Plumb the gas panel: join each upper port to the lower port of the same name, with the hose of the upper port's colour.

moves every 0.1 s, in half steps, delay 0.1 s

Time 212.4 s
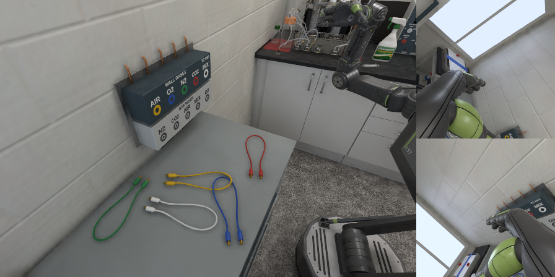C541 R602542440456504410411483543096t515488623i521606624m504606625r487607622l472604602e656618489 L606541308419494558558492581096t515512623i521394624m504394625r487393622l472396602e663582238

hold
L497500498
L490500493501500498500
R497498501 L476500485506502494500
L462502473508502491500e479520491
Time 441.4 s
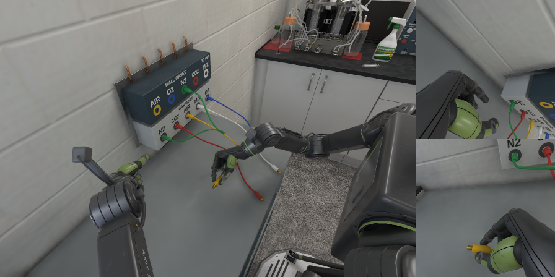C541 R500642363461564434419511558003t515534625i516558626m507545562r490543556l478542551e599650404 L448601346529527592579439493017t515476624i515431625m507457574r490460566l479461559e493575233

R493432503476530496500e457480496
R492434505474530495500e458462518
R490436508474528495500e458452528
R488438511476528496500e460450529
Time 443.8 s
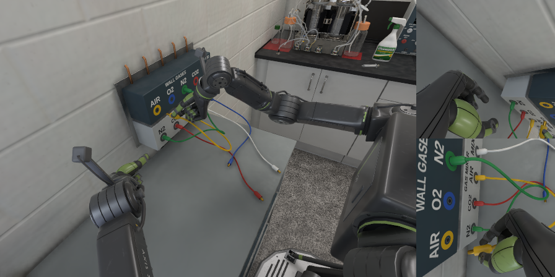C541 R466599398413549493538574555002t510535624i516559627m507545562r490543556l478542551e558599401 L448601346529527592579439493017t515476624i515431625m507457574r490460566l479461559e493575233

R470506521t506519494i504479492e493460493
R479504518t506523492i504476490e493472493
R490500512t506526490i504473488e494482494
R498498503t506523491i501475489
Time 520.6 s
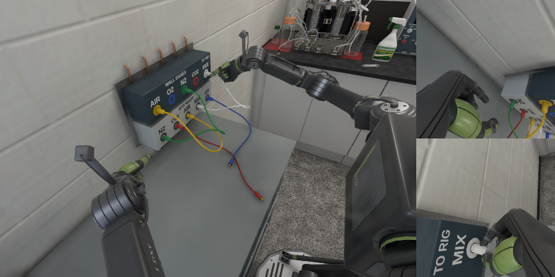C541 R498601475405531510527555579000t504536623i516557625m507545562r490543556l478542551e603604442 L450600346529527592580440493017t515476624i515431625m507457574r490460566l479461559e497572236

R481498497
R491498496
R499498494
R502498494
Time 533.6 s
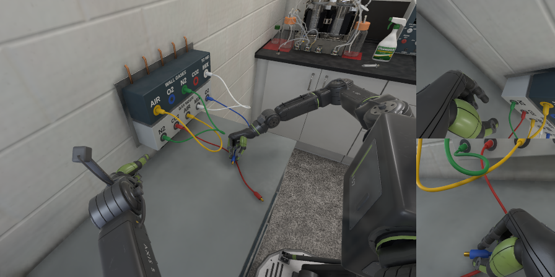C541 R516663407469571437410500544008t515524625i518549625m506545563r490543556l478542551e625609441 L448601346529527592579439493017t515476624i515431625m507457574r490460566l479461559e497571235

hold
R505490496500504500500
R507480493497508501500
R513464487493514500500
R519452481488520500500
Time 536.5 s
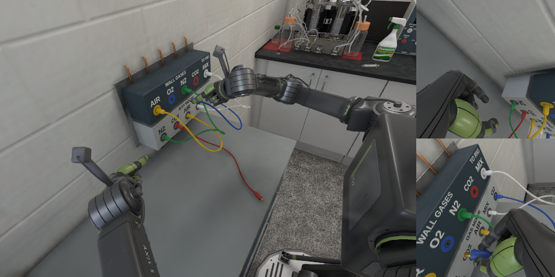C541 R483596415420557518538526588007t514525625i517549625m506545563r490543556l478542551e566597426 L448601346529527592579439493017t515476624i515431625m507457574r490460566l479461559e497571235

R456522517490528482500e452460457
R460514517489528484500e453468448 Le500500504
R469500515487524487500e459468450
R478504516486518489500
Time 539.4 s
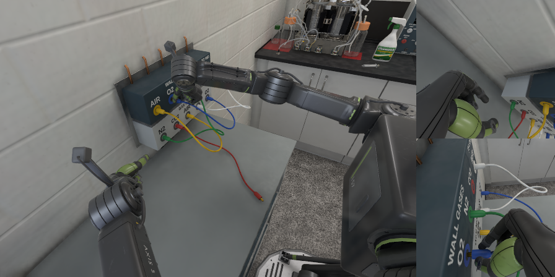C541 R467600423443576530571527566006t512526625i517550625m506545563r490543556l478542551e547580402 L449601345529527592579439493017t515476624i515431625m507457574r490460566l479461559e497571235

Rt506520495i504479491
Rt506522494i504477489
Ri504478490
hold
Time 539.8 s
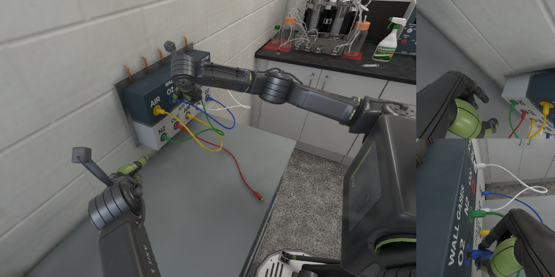C541 R467600423443576531571527566006t512526625i517549625m506545563r490543556l478542551e547580402 L448601345529527592579439493017t515476624i515431625m507457574r490460566l479461559e497571235

Rt507523494
R496502502
R493502503
R493500503
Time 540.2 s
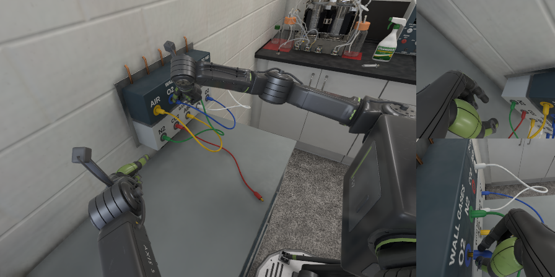C541 R466600424443576530570527566000t513533624i518541622m506545563r490543556l478542551e546580401 L448601345529527592579439493017t515476624i515431625m507457574r490460566l479461559e497571235

R499498502t503517494i502491495
R503496502
hold
Rt504516495i502490495
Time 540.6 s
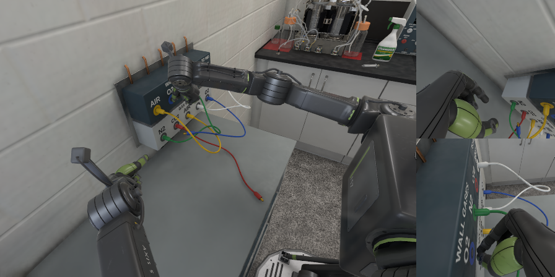C541 R465600424443576531571527566000t512535623i518543623m506545563r490543556l478542551e546580401 L448601345529527592579439493017t515476624i515431625m507457574r490460566l479461559e497571235

hold
Rt503501502i499508503m500499505r500498505l501498504
Rt502503501m500499512r500497510l501497509
Rt502504501i499507502
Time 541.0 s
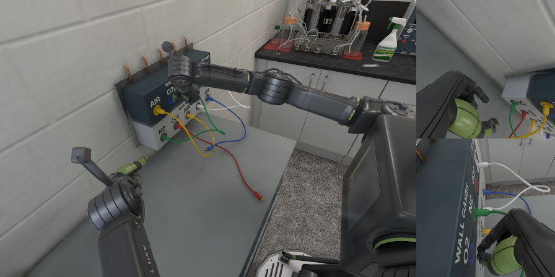C541 R465600424443576531571527566000t513535624i518547624m506544566r490542559l479540553e546580401 L448601345529527592579439493017t515476624i515431625m507457574r490460566l479461559e497571235

Rt501506500
Rt501505500i500501500
Rt501504499i500499500m500500499
Rt501502499i500501500m500500499
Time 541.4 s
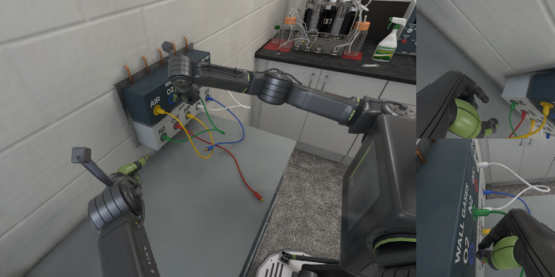C541 R465600424443576531571527566000t514539625i517550625m506544574r490540566l479539560e546580401 L448601345529527592579439493017t515476624i515431625m507457574r490460566l479461559e497571235

Rt501503499i500500499
Rt501506498i501496498m500500498r500500498l500501498
R507496500t501505499i500496499l500500498
R511494498502496504500t501498500i499503501m500500499r500500499l500500499
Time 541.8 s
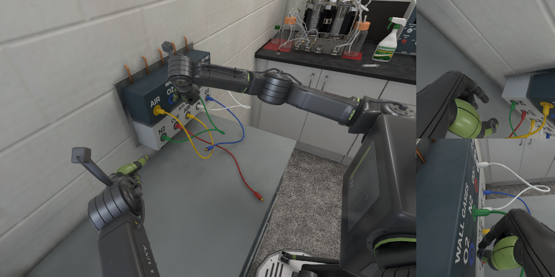C541 R465600424443576531571527566000t514540624i517551625m506544572r490540564l479539558e546580401 L448601345529527592579439493017t515476624i515431625m507457574r490460566l479461559e497571235

R520490494505490508500t501489500i498513501m500500502r500500501l500500501
R535484489508484510500t501485500i498517500r500500502
R547478485509480513500
R556474484511476516500
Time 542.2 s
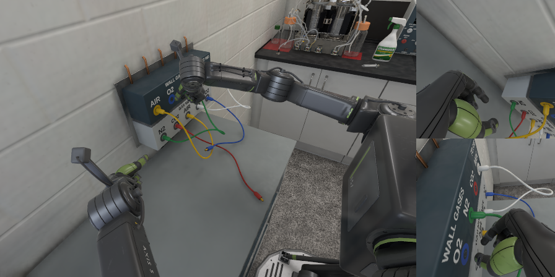C541 R470598422436571529563527573010t515529624i515564626m506544574r490540565l478539559e550582409 L448601345529527592579439493017t515476624i515431625m507457574r490460566l479461559e497571235

R560476481512472518500
R561480480511468516500i500501500e561514563
R560486481507468514500
R559494486506466513500
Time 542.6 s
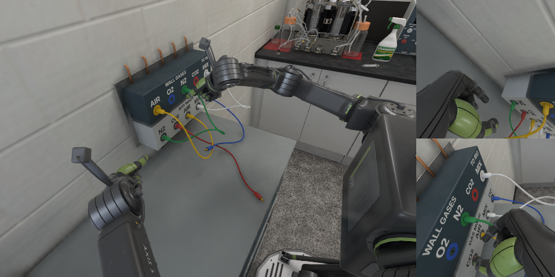C541 R481593417423560519542528586017t515525624i515569626m506544574r490540566l478539559e563587423 L448601345529527592579439493017t515476624i515431625m507457574r490460566l479461559e497571235

R555498488505464510500
R555500488503462509500
R555502488503462509500
R555502488503464509500
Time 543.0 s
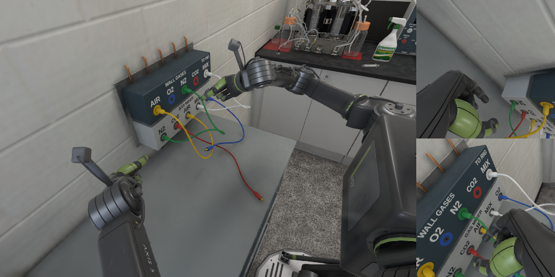C541 R493593414415553498515527595017t515524624i515569626m506544574r490540566l478539559e578591434 L448601346529527592579439493017t515476624i515431625m507457574r490460566l479461559e497571235

R554502490503464509500e589512531
R554506490505464508500
R551514490505462508500
R549526491504462505500
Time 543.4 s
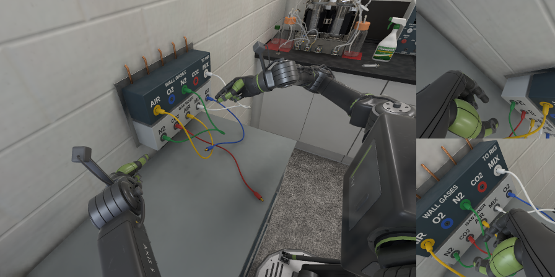C541 R506595410416548474484524596017t515524624i515569626m506544574r490540566l478539559e603596443 L448601346529527592579439493017t515476624i515431625m507457574r490460566l479461559e497571235

R549538491504462505500
R545550489507462504500
R543558489507464504500
R541562491507464504500
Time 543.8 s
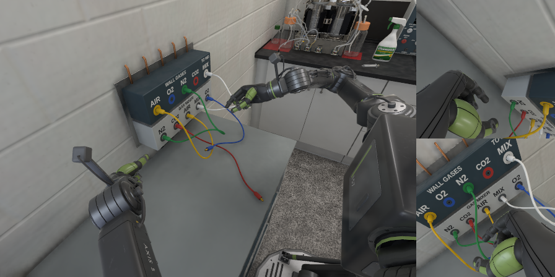C541 R514603408423547456461519590017t515524624i515569626m506544574r490540566l478539559e621598443 L449601346529527592579439493017t515476624i515431625m507457574r490460566l479461559e497571235

R539564492507464504500
R529568492508466505500
R515574495506474509500
R498584499507480512500
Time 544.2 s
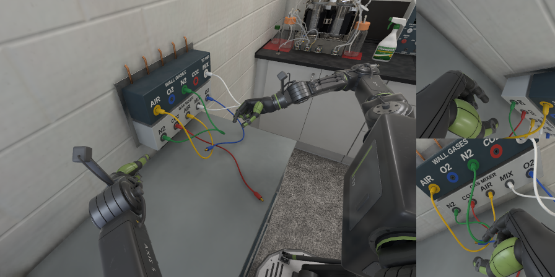C541 R522620406435547440437512577017t515524624i515569626m506544574r490540566l478539559e641595440 L449601346529527592579439493017t515476624i515431625m507457574r490460566l479461559e497571235

R487586499506486513500
R479582499506490513500
R481566500504494512500
R486544500503496509500
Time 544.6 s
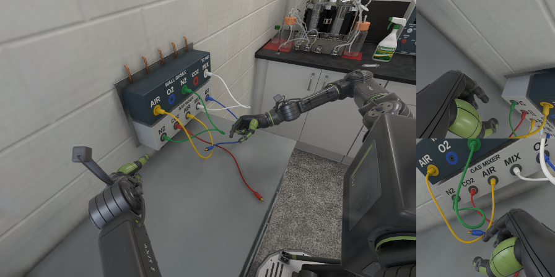C541 R518638406436543436430503572017t515524624i515569626m506544574r490540566l478539559e637603440 L448601346529527592579439493017t515476624i515431625m507457574r490460566l479461559e497571236

R494526498
R498510499501500503500
Re496500502
hold
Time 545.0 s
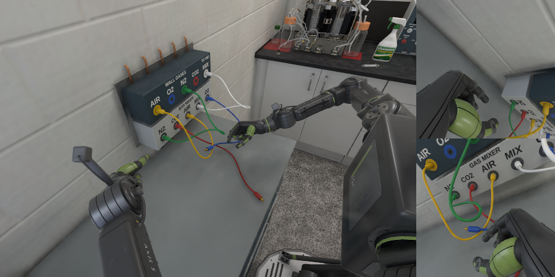C541 R517642406436542436429500571017t515524624i515569626m506544574r490540566l478539559e637607439 L449601346529527592579439493017t515476624i515431625m507457574r490460566l479461559e497571235

hold
hold
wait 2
R500498496
hold
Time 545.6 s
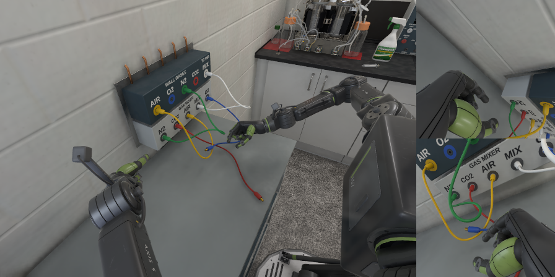C541 R517642406436542436430500571017t515524624i515569626m506544574r490540566l478539559e636606440 L448601346529527592579439493017t515476624i515431625m507457574r490460566l479461559e497571235

hold
hold
R493498500504504500500
R480498501509508501500
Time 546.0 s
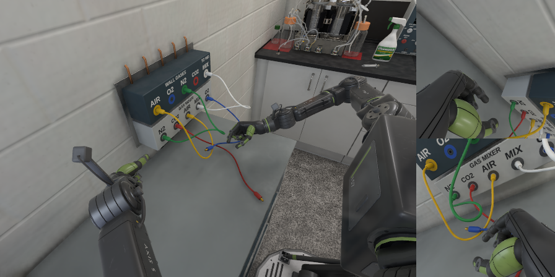C541 R517642406435542436430500571017t515524624i515569626m506544574r490540566l478539559e636606440 L448601346529527592579439493017t515476624i515431625m507457574r490460566l479461559e497571235

R465498503512512503500
R456500505515516503500
R453500506517516504500
R456500505515514503500
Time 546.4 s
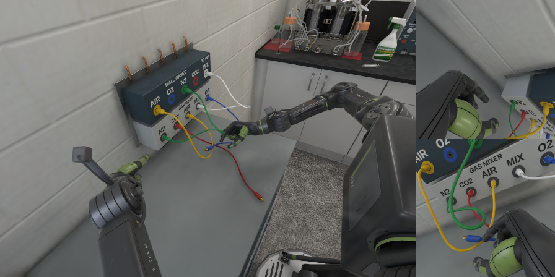C541 R508642407429547447437492577017t515524624i515569626m506544574r490540566l478539559e630612440 L448601346529527592579439493017t515476624i515431625m507457574r490460566l479461559e497571236

R462500504512510500500
R468500501507508500500
R472500499504506500500
R474502500506504499500
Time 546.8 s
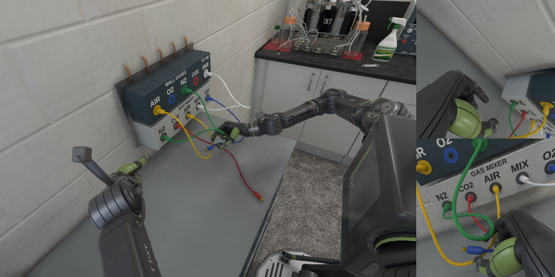C541 R499643408425550456443485581017t515524624i515569626m506544574r490540566l478539559e619620438 L448601346529527592579439493017t515476624i515431625m507457574r490460566l479461559e497571235

R479506496e471506498
R485508490503502499500
R489510488
R493512488501502498500
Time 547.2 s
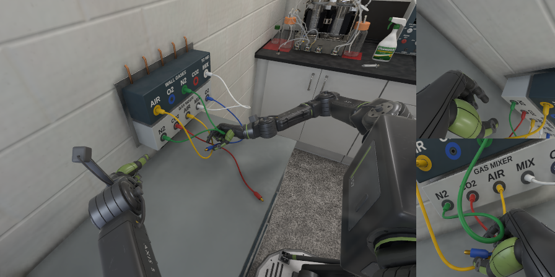C541 R495645407425552458444484581017t515524624i515569626m506544574r490540566l478539559e615621438 L448601346529527592579439493017t515476624i515431625m507457574r490460566l479461559e497571235

R495510490501500498500
R497506493
R499502497
R501500498
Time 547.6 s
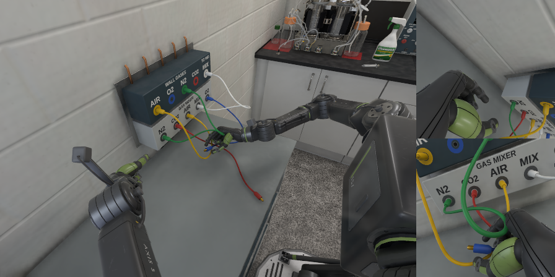C541 R494647406426553459444484581017t515524624i515569626m506544574r490540566l478539559e613623437 L448601346529527592579439493017t515476624i515431625m507457574r490460566l479461559e497571235

hold
hold
R501498498507504497500
R499498497513508494500
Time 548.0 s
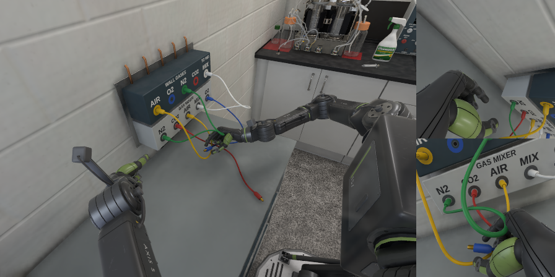C541 R494647406426554460444483581017t515524624i515569626m506544574r490540566l478539559e612624437 L448601346529527592579439493017t515476624i515431625m507457574r490460566l479461559e497571235

R497496498514510493500
R498498499514510493500
hold
R501498498
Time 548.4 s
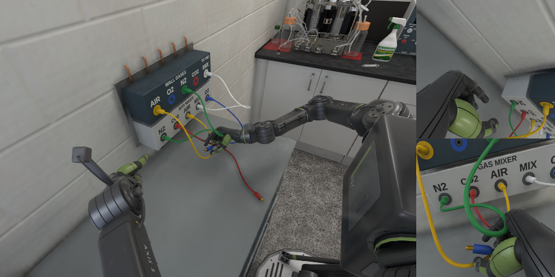C541 R493648406426561470448478583017t515524624i515569626m506544574r490540566l478539559e609624436 L448601346529527592579439493017t515476624i515431625m507457574r490460566l479461559e497571235

R502498501501500498500
hold
hold
R502498501496498507500t500506500i500494500
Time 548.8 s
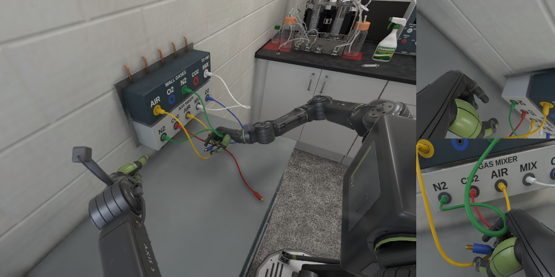C541 R493648406427561471448478583017t515524624i515569626m506544574r490540566l478539559e608624436 L448601346529527592579439493017t515476624i515431625m507457574r490460566l479461559e497571235

R503496502492498512500
R503498502493498510500t500505500i500494500
R503498499t500505500i501494500
Rt500505500i501494500
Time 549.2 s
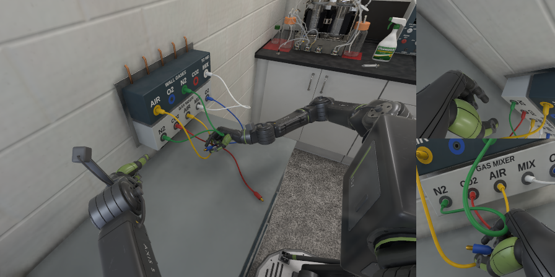C541 R493647406423555467449478583007t515531625i515562626m506544574r490540566l478539559e611625436 L448601346529527592579439493017t515476624i515431625m507457574r490460566l479461559e497571235

Rt500505500i501494500
Rt500505499i500494499
Rt501513496i502486495m500500498r500500498l501500498
Rt502521493i504479492m500500497r500500497
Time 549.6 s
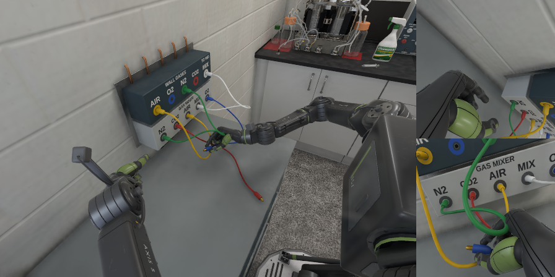C541 R493647406423555467449478583004t515532625i515559626m506544574r490540566l478539559e611626436 L448601346529527592579439493017t515476624i515431625m507457574r490460566l479461559e497571235

Rt502522492i504478491m500500497r500500497l501500497
Rm500500497r500500497
Rm500500497r500500497l501500498
Rm500500497r500500497l500500498
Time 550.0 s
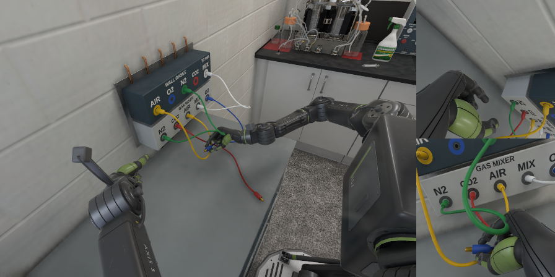C541 R493647406424555467448478583002t513534624i520558626m506544569r490540562l479539556e611626436 L448601346529527592579439493017t515476624i515431625m507457574r490460566l479461559e497571235

hold
Rm500500497r500500497l500500498
hold
R503498499m500500497r500501498l500501498
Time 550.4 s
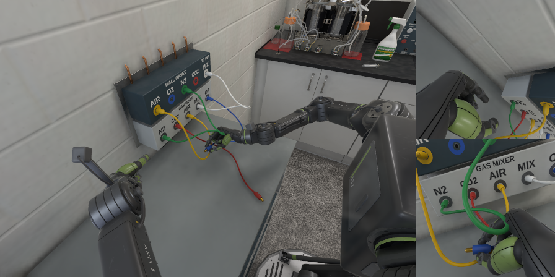C541 R493647406424555467448478583002t513534624i520558626m506544566r491540558l479539553e611626436 L448601346529527592579439493017t515476624i515431625m507457574r490460566l479461559e497571235

R506498502
R511496505496498502500m500501498r499501499l500501499
R520494510492496505500
R531492515488494507500m500501498r500501499l500501499
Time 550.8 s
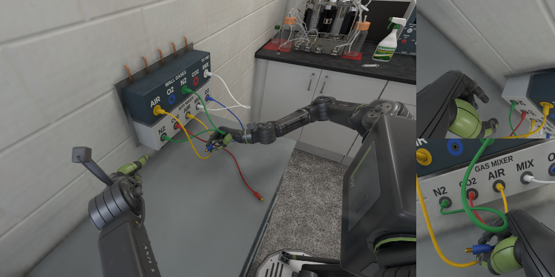C541 R495647407423553465448480583002t513534624i520558626m506545564r490541557l478541552e614625436 L448601346529527592579439493017t515476624i515431625m507457574r490460566l479461559e497571235

R540490516486492507500
R546488513485490505500e553468510
R555486507484488502500r499501499e556454512
R560482499484486499500
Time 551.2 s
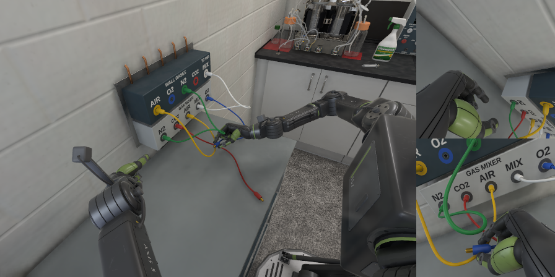C541 R505645410424546454443487581003t512534624i520558626m506545562r490542556l478541551e626618438 L449601346529527592579439493017t515476624i515431625m507457574r490460566l479461559e497571235

R566470490483486494500
R566454486483488489500
R559436486485494486500
R546420487486500484500
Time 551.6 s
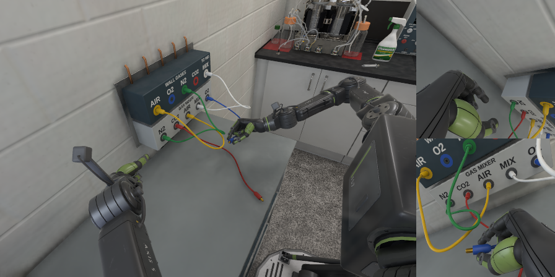C541 R519635407431545443437501577002t512534624i520558626m506545562r490542556l478541551e638602440 L449601346529527592579439493017t515476624i515431625m507457574r490460566l479461559e497571235

R529406488486508484500
R514402490488516485500
R499408494490524489500
R485416497491530492500
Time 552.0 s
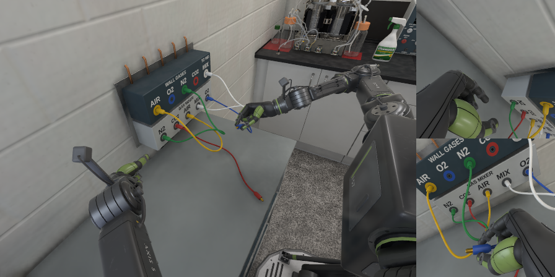C541 R522615406429547447447514583002t512534624i520558626m506545562r490542556l478541551e639596440 L449601346529527592579439493017t515476624i515431625m507457574r490460566l479461559e497571236

R472428499492532495500
R464438501493534496500
R459446505494538498500e379514507
R456448505494540498500e376500501
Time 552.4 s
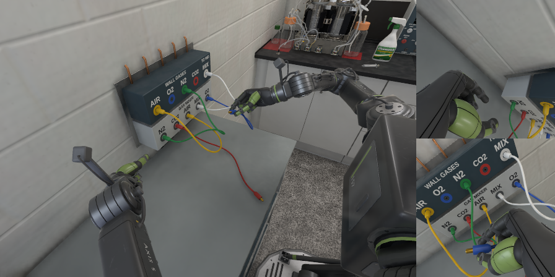C541 R515603407421547461467520592002t512534624i520558626m506545562r490542556l478541551e624599443 L448601346529527592579439493017t515476624i515431625m507457574r490460566l479461559e497571236

R455456507495538497500
R453462506495538497500
R452474507496540495500
R450482508496540495500
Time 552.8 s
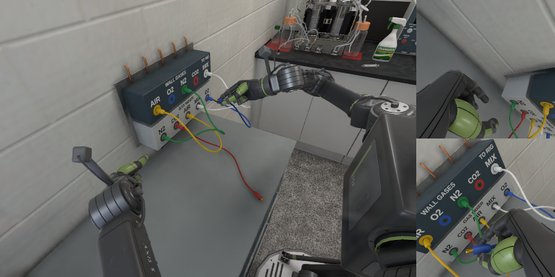C541 R503594410414548486498524597002t512534624i520558626m506545562r490542556l478541551e592598440 L448601346529527592579439493017t515476624i515431625m507457574r490460566l479461559e497571235

R449492510495538492500
R450496511495538492500
R450498511497538491500e423476460
R449500510493536488500e430460457
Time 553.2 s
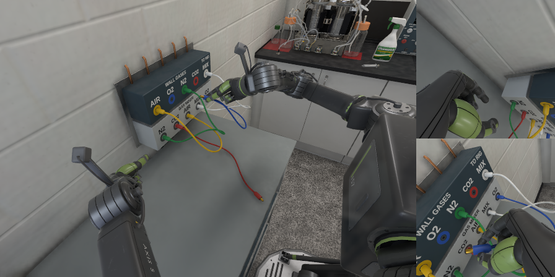C541 R492593413416554509527527593002t512534624i520558626m506545562r490542556l478541551e573594431 L448601346529527592579439493017t515476624i515431625m507457574r490460566l479461559e497571235

R449506510490534486500e443448459 Le498500503
R449510510487532487500e449448458
R451522509486530484500e449468453
R451518509483526482500e446476444
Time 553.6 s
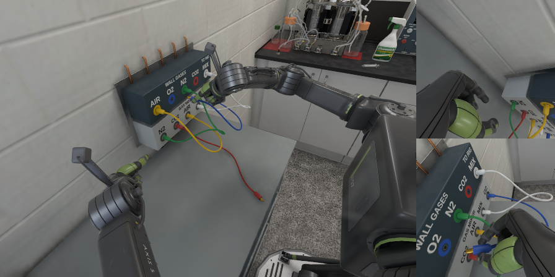C541 R482596415425562522548530582002t511534624i520558626m506545562r490542556l478541551e564586424 L448601345529527592579439493017t515476624i515431625m507457574r490460566l479461559e497571235

R455516511480526483500e448478440
R460514514480524483500
R469500515481522485500
R478502516482518488500
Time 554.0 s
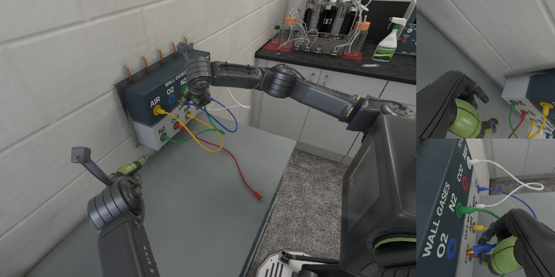C541 R471600418440576525569532565002t511534624i520558626m506545562r490542556l478541551e551580408 L448601345529527592579439493017t515476624i515431625m507457574r490460566l479461559e497571235

R487496513487514494500
R493496510493508496500t507520493r500501500
R500496504497504498500
R503498502
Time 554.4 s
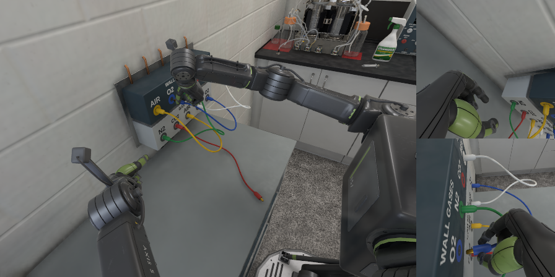C541 R469600420445580524574534558002t511534624i520558626m506545562r490543556l478541551e547577402 L448601345529527592579439493017t515476624i515431625m507457574r490460566l479461559e497571235

hold
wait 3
R505498503
R507498504
hold
